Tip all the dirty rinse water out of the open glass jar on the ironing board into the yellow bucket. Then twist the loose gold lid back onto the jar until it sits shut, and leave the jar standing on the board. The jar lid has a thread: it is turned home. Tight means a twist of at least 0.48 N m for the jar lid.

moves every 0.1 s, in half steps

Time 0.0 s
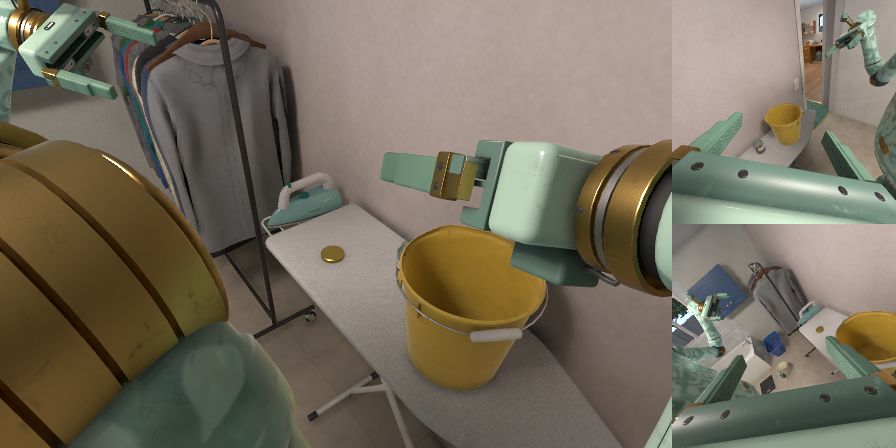C536 R519541319463534587591534525110e516587250 L424536399595527482472539412110e346584384

hold
R500502500 L500502500
R500506500e499504488 L500506500e487502500
R500512500e501508480 L500514500e477504501
R498520499e501514480 L498520499e476510503
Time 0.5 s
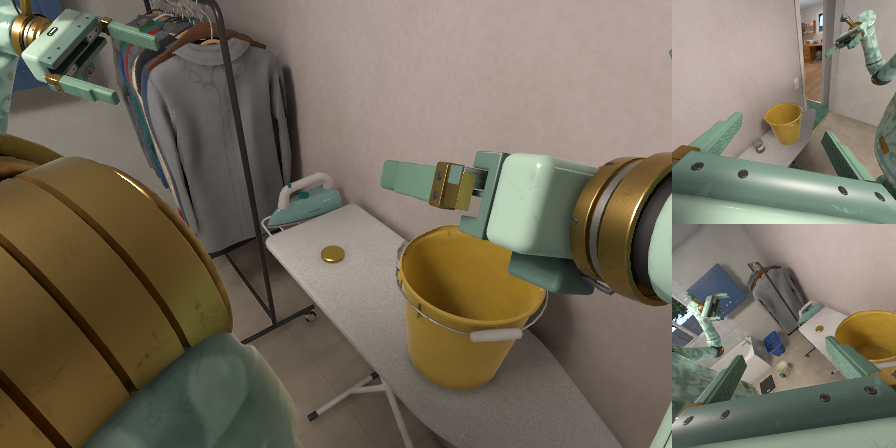C536 R519543319463534587591534525110e516588247 L424539399595527482472539412110e343585384

R498526499e499520484 L498526499e478518502
R500532500e501526485 L500532500e481524501
R500538500e499532484 L500538500e481528501
R500544500e497536485 L500544500e480534499
R500548500e492540485 L500548500e480536494
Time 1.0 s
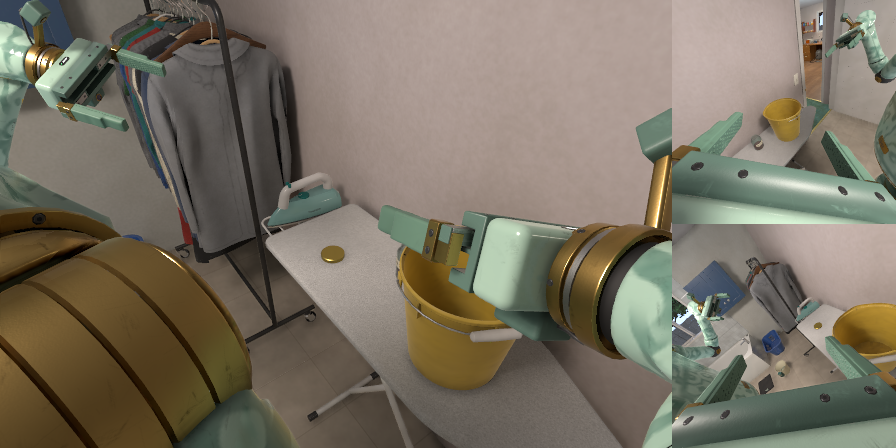C536 R519554319463534587591534525110e515596243 L424549399595527482472539412110e338592384

R500548500e493538487 L500548500e484536496
R500544500e497538492 L500542500e487534500
R500540500e501536494 L499540502e490534502
R500538500e503536495 L499538502e492536503
R500542500e501538494 L498542499e491538500
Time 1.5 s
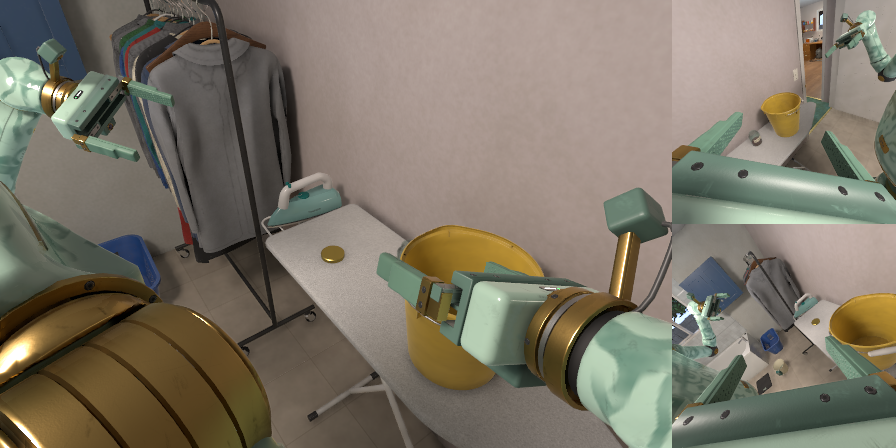C536 R519566319463534587591534525110e514606240 L424562400595527482472539412110e334602384

R500542500e498538495 L500544500e491538500
R500538500e502536496 L500540500e492534503
R500540500e502538496 L500540500e492536503
R500542500e500540496 L500542500e493538501
R500540500e501538498 L500540500e495538502
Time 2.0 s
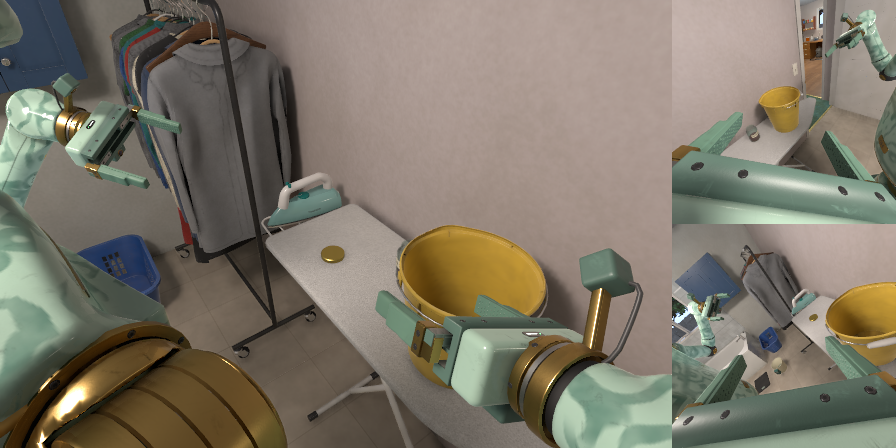C536 R519578319463533587591534525110e514617239 L424574400595527482472539412110e332612384

R500538500e501538498 L500538500e495536504
R500542500e499538497 L500540500e495538502
R498542499e499538497 L500540500e495538502
R498538499e503538499 L500538500e494536503
R500542500e500540500 L500542500e495538502
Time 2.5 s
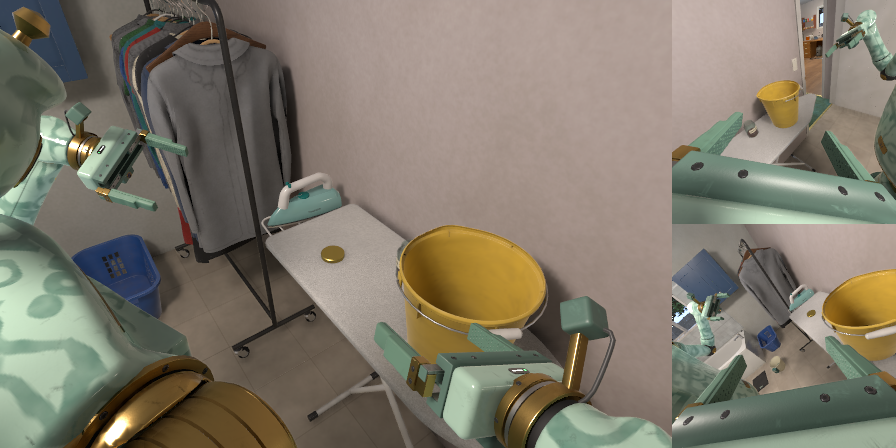C536 R519589319463534587591534525110e514628238 L424585400595527482472539412110e330622385

R500542500e500540500 L500542500e496540500
R500538500e502538501 L500538500e496538503
R500540500e500538500 L500540500e495538502
R500542500e500538500 L500540500e495538502
R500542500e498540499 L498542499e497540501
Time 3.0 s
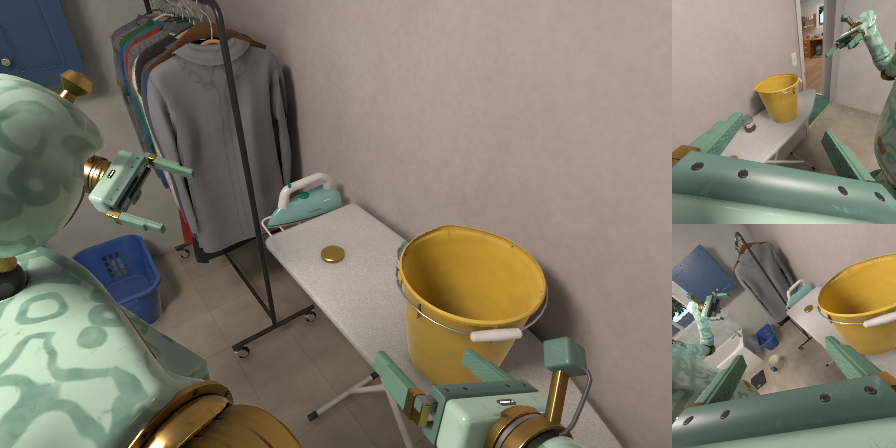C536 R519601319463534587591534525110e513639238 L424596400595527482472539412110e329633386

R500540500e502538501 L500540500e496540503
R498540499e502538501 L500540500e498540504
R500540500e502540501 L500540500e498540504
R500544500e499542502 L500544500e497542501
R498542499e499542502 L500542500e497542501
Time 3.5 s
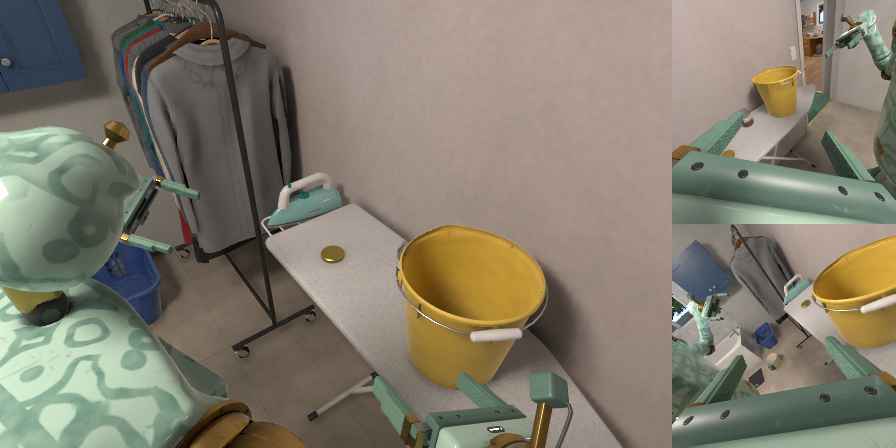C536 R519612319463534587591534525110e513651238 L424608400595527482472539412110e328644387

R498542499e499540502 L500542500e497542501
R500542500e499540502 L498542499e497542501
R500540500e501540503 L499540497e499542502
R500540500e498540504 L502542501497500501500e501542503
R498540499e496540503 L503546506e503542504
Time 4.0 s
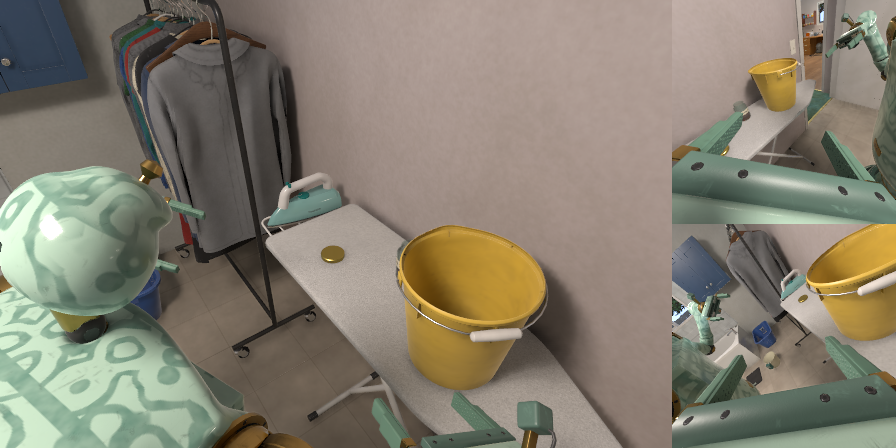C536 R519624319464533587591534525110e512662239 L425620400595527482472538412110e328656387

R498542499e496538503 L506552510496500503500e503542504
R498540499e496538503 L506554510496500503500e503542506
R498536499e503538504 L506548510496500503500e503540511
R498528499e511536506 L505538507496500503500e505538516
R500520500e507526504 L503530506e505528512
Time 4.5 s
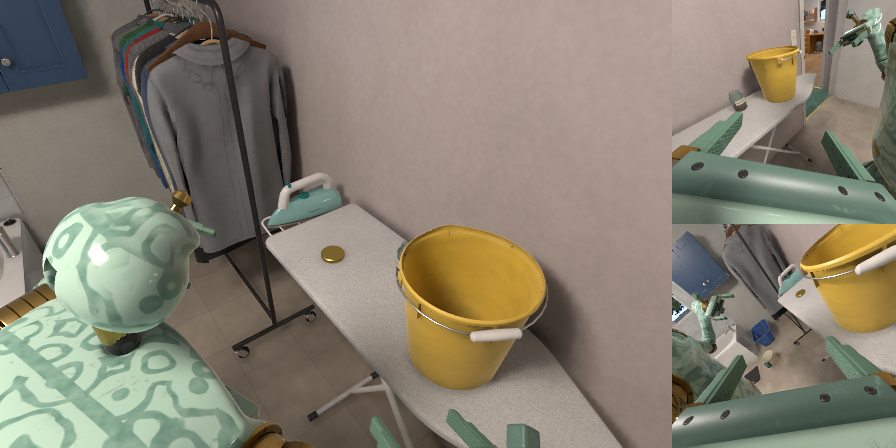C536 R519634319464534587591534525110e512673240 L426633403594529481471534411110e329667390

R501514498e500514500 L503522504497500501500e503518504
R499508497e496506498 L502512501e503508499
R499504497500498500500
hold
hold
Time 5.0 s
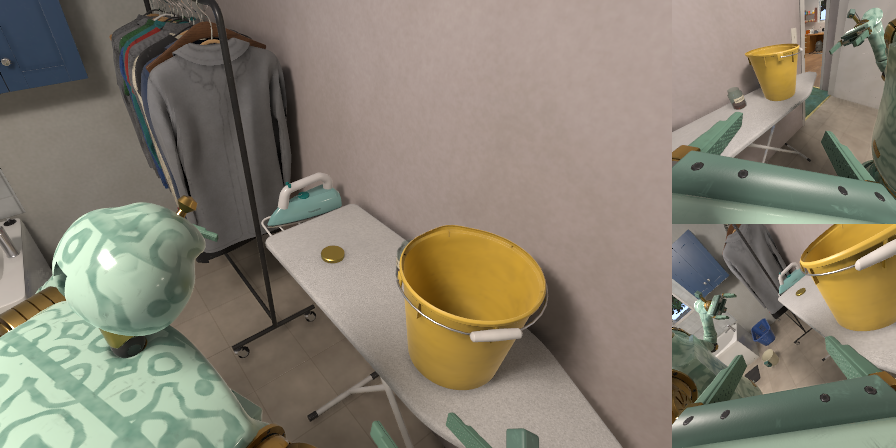C536 R519635319463534587591534526110e512675240 L427635403594529481471534410110e329670390

R499508506501498503500 L511506506498498499500
R499514515503496508500 L525514513496494498500
R500524525501492514500 L541522521495490497500
R497532535501488519500 L554528526493486496500
R494546549501486523500 L568532534492484494500
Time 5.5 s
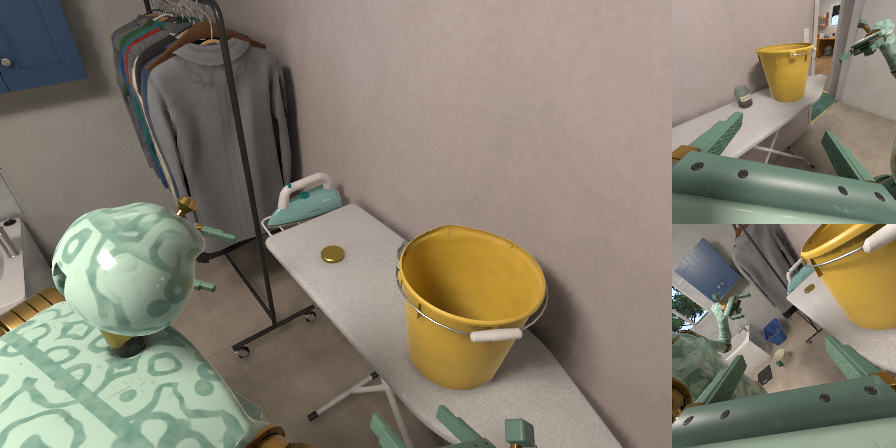C536 R518641326452527584583544533110e511677241 L437640408596525487480530407110e332672392

R493556560502484526500 L577536538490482493500e551532515
R487562568501486523500 L583538539489482494500e562538515
R482562572500490518500 L584536538489484494500
R479558575499494511500 L585534536490486493500
R478554576501500503500 L585532536489486494500
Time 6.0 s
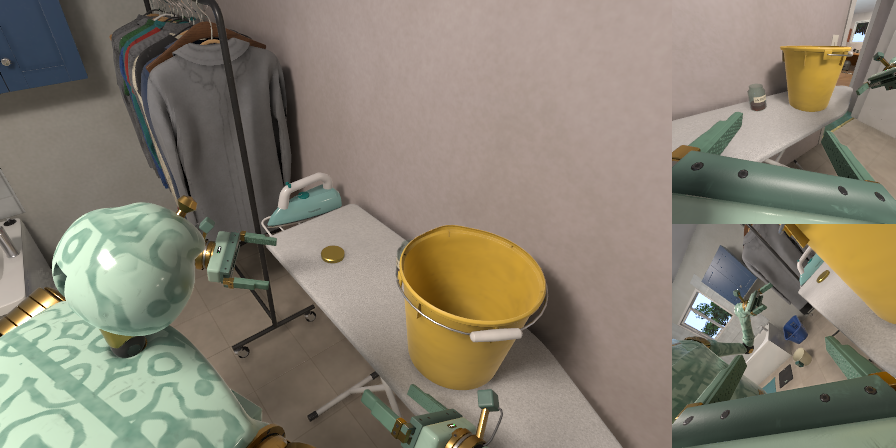C536 R513657345440517578570557542110e512682249 L460650419598518499495521402110e350681396

R474552579505506496500e491530543 L588528535489488494500
R472546583505508491500e486532547 L589526533491490495500
R472540587507512486500e487530550 L588524530490490497500
R474534588510516481500e485528551 L589522529492492498500
R476524589510518476500e485528555 L591524530491492500500
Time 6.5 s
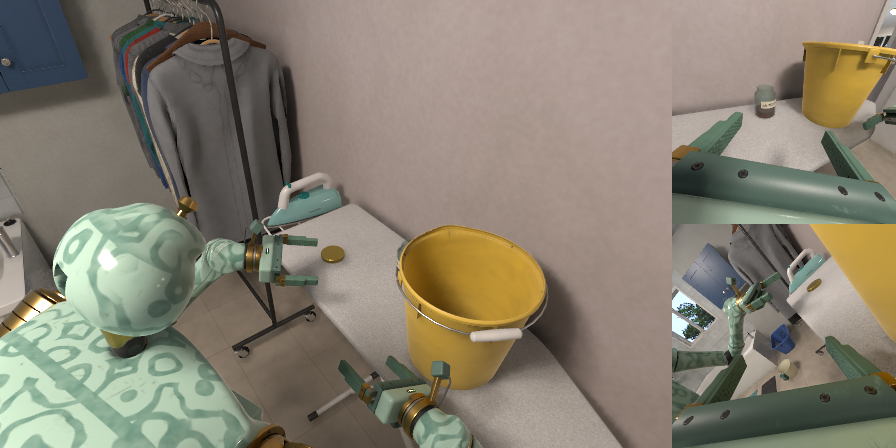C536 R505668369449517584580545539110e509691262 L485657428599515505504512401110e373686398

R479516591510518472500e484526560 L591524530491492500500
R482508590513518471500 L591524530491490500500
R485500585513518471500 L590524531493490501500
R489494580510518472500 L588526530493490501500
R493490578510518472500 L585526531493488501500
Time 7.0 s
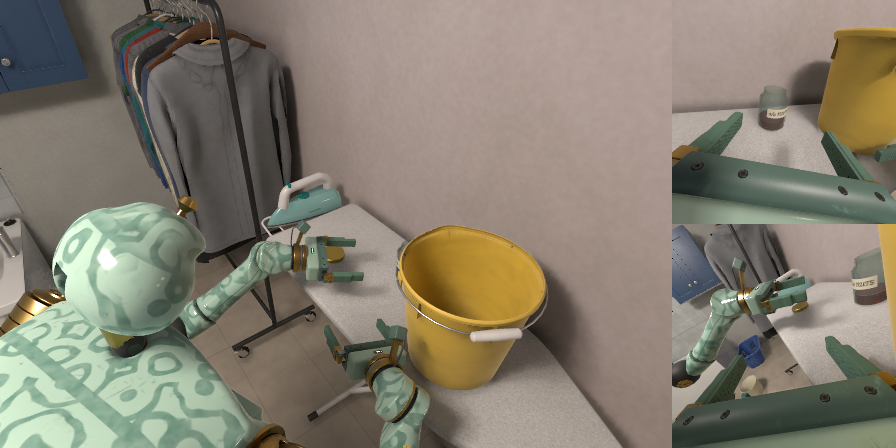C536 R500669393468518593594518529110e505696279 L510664437598515512512504401110e396684398

R495486570511516474500 L577524529495488502500
R496484559509512478500 L565522523496490500500
R498486542507510483500 L545516517496492500500
R501490528504508488500 L529510513
R500492513503504495500 L514504507
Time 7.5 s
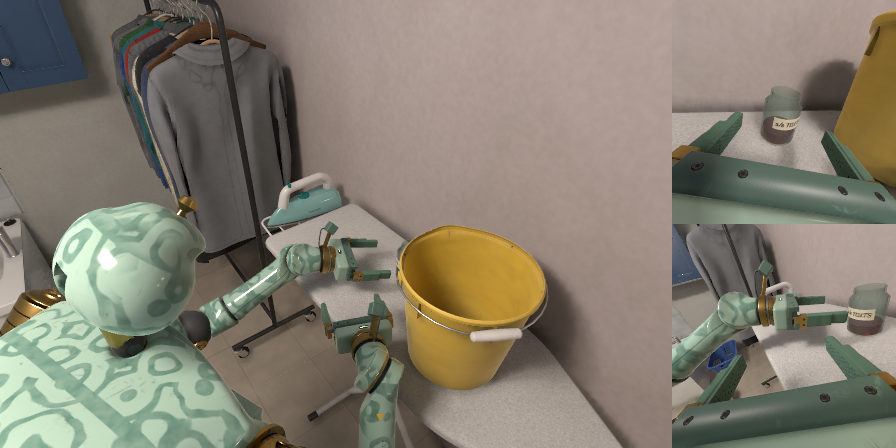C536 R499666406480516597598500521110e502698292 L524668443597516518518500402110e410680397

L504502502500498500500
hold
hold
L509502500
R500500500 L520504501
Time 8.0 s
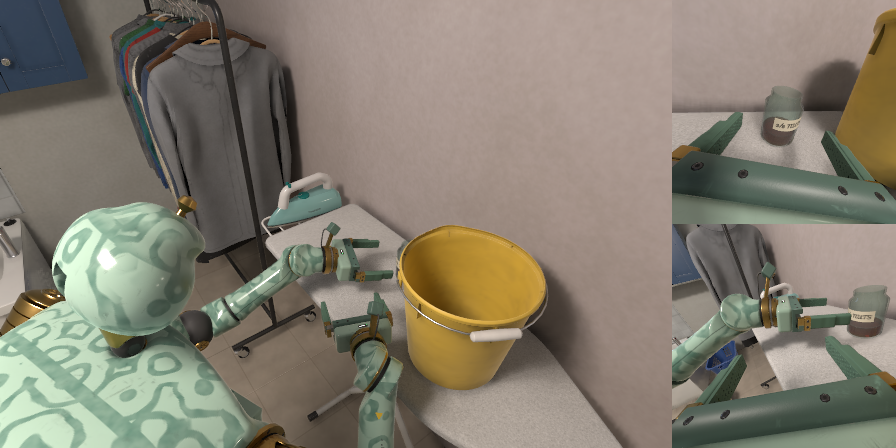C536 R499665406480516597598500520110e502698293 L525669443597516519519500402110e412679397

L536508505
L549510510
L560514511
L564514511
L556512509500498500500
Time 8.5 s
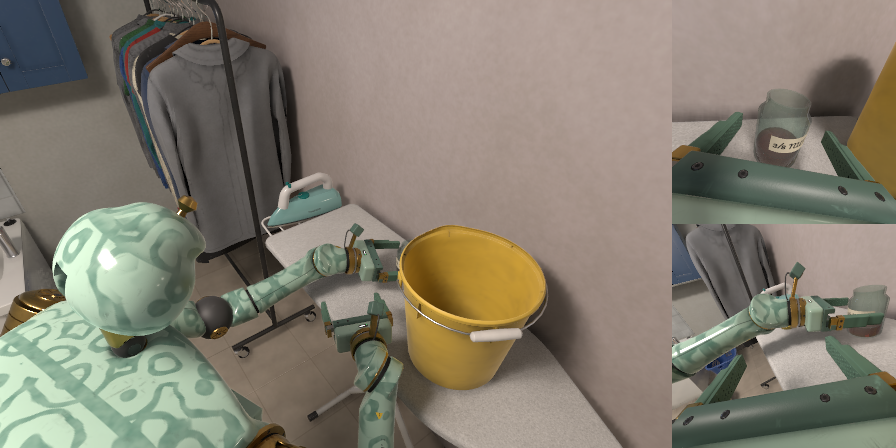C536 R499666406480516597598500520110e502698293 L540672446597516518519500402110e424669398

L541510508
L530506507
L520504504
L511502501
hold
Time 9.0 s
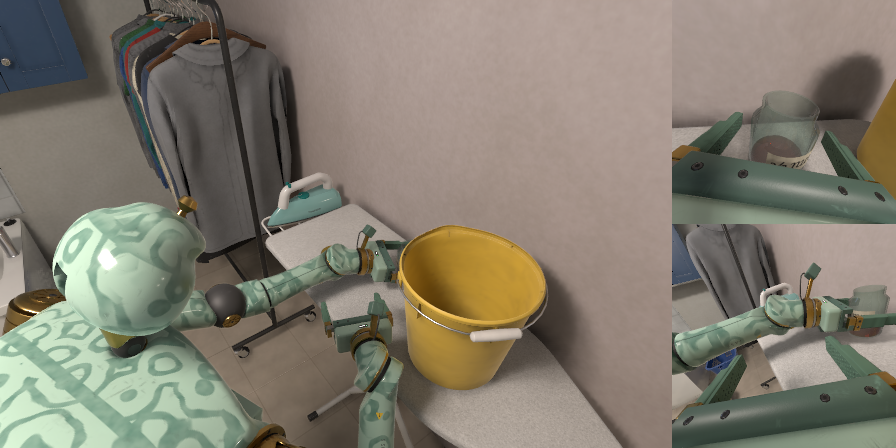C536 R499666406480516597598500520110e502698293 L547674447597516519519500402110e433659397

hold
L500498500500500500460
L500498500500500500460
L498498499500500500460
L499500497500500500460
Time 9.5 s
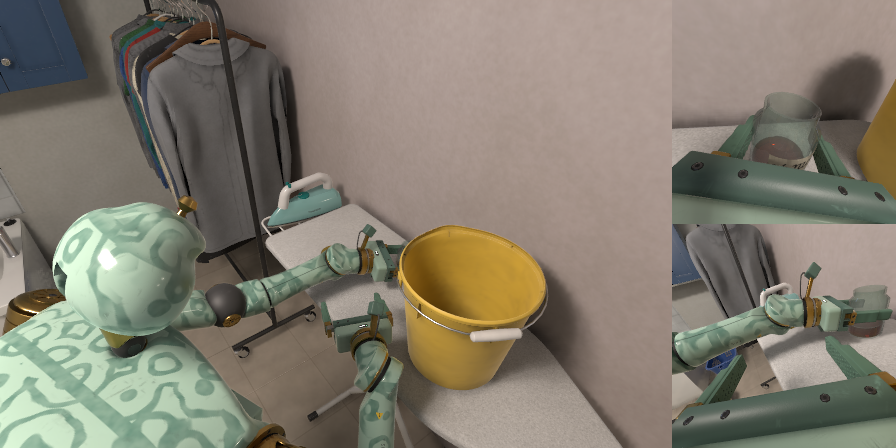C536 R499666406480516597598500520110e502698293 L547674447597516519519500402070e433659397

L500500500500500500490
L500500500500500500490
L500500500500500500490
hold
hold
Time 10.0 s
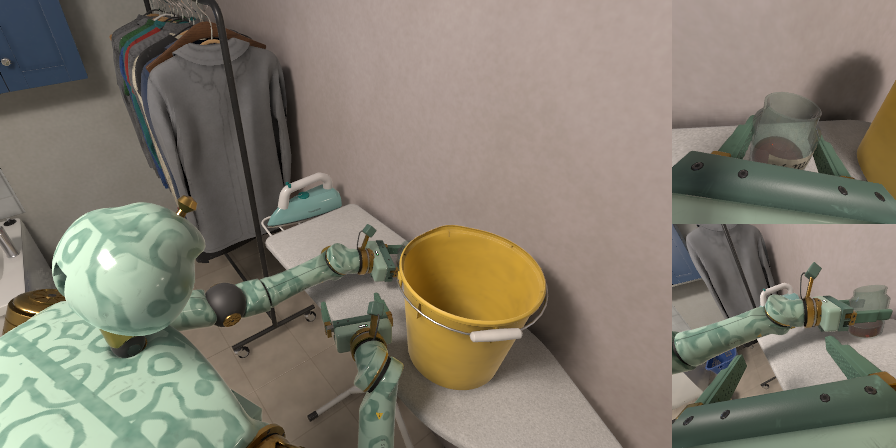C536 R499666406480516597598500520110e502698293 L547674447597516519519500402070e433659397

hold
hold
L497488501500502500500
L497472505500504500500
L494446511503506499500
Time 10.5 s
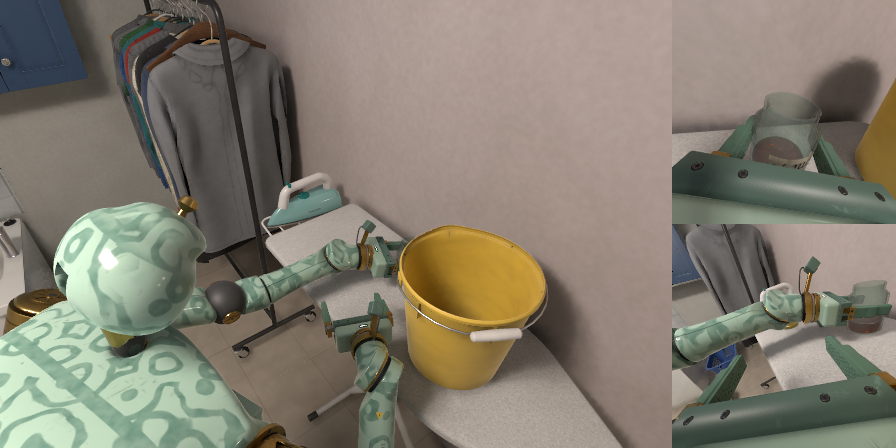C536 R499666406480516597598500520110e502698293 L546670448597516517517500401070e433658398

L493430512503508499500
L493414514504510500500
L493402512506512501500
L494398508509512500500e501456523
L496398500513510500500
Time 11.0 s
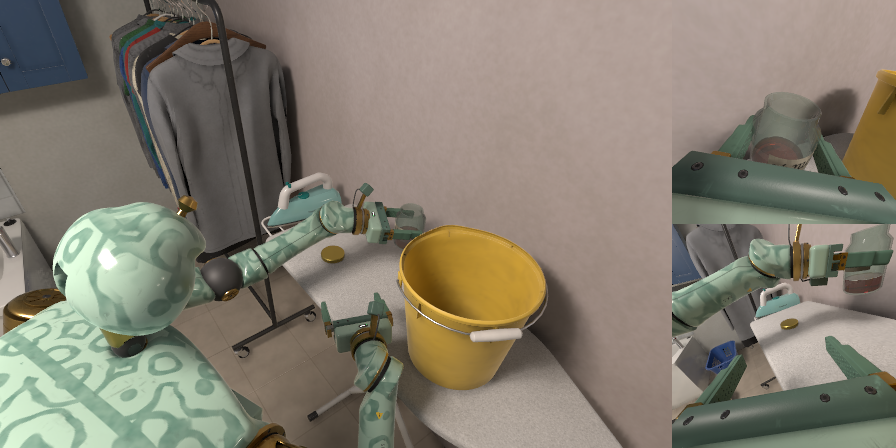C536 R499666406480516597598500520110e502698293 L545646451598516508507506400070e432648406

L499398493516510499500
L502398488518510500500
L507400479522510500500
L511402467527510501500
L513410455530510500500
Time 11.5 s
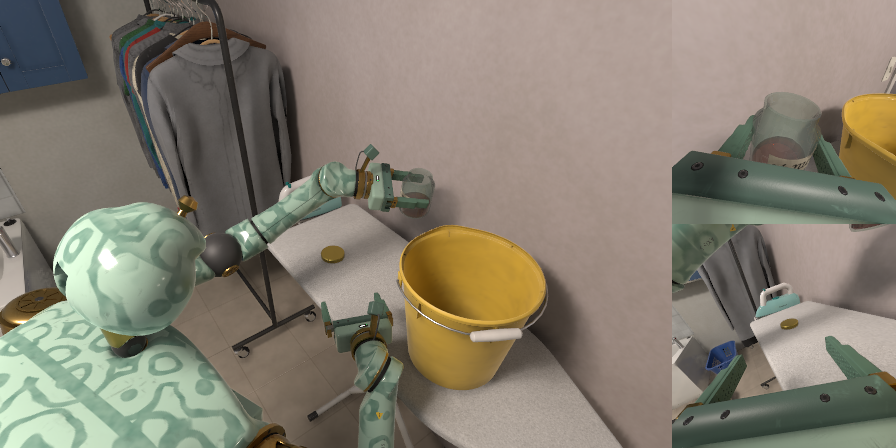C536 R499666406480516597598500520110e502698293 L547619445599516502497527404070e433634409

L517418446532510499500
L520428436532510499500
L524440429532510499500
L527452424534510500500
L527462419532510499500
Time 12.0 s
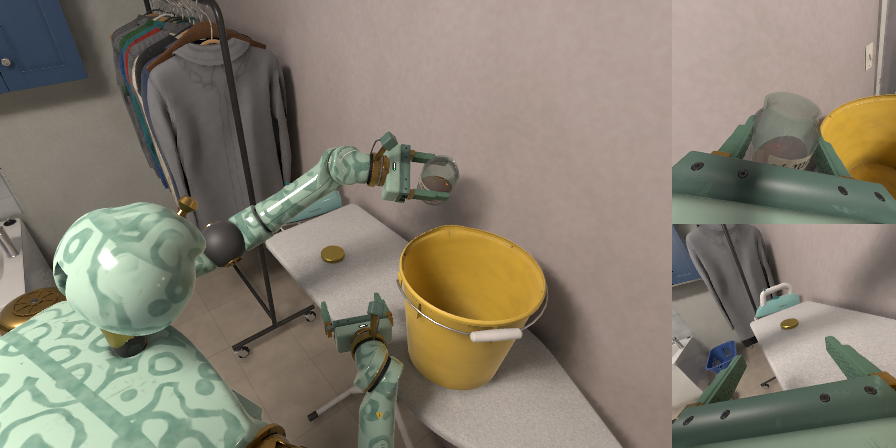C536 R499666406480516597598500520110e502698293 L554603426599516498489556418070e437625407

L525474423529508497500
L522482432524508497500e518498478
L517488450519506499500
L511494467512504499500
L504496484
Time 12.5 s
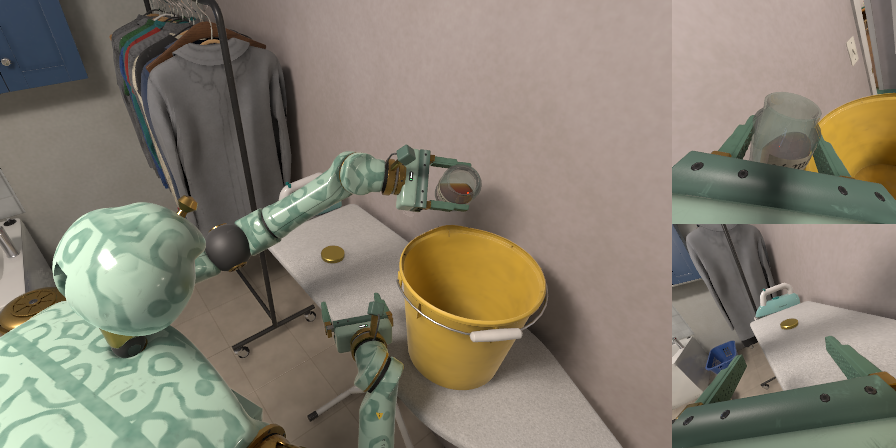C536 R499666406480516597598500520110e502698293 L559600412599515495486570430070e441624402

L499498493
hold
L498498499502500501500
hold
hold
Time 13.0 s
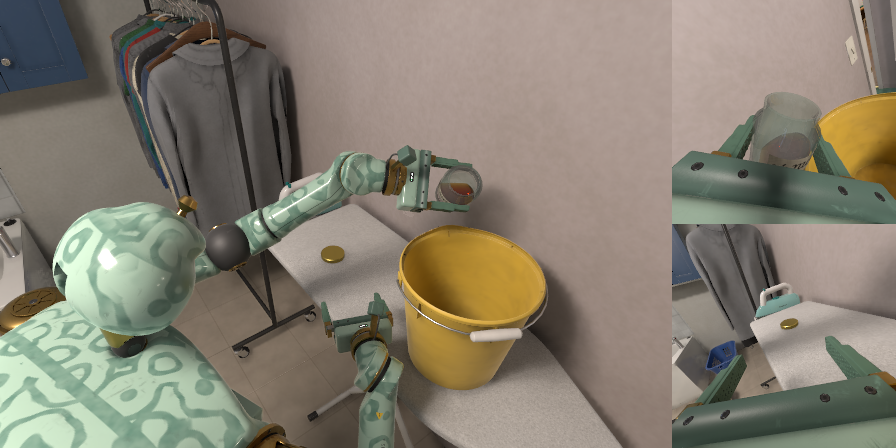C536 R499666406480516597598500520110e502698293 L559600412599516495485570430070e441623402

hold
hold
hold
L496496498
hold
